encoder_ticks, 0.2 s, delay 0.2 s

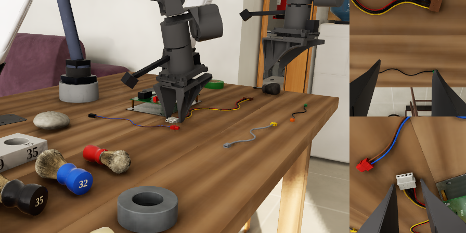R joints 51 28 93 46 81 -36, 314 16 13, 2 27 -96, -100 4 -1, 36. L joints 1 26 76 80 90 0, 398 294 110, -2 -1 -100, 2 100 -1, 75. Camera 858 -631 239, -62 74 -26, 76 65 3
2630,2371,3105,2572,2970,1640,36,2057,2341,2908,2955,3068,2045,75

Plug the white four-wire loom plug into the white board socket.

2631,2374,3100,2577,2969,1640,11,2057,2341,2908,2955,3068,2045,75
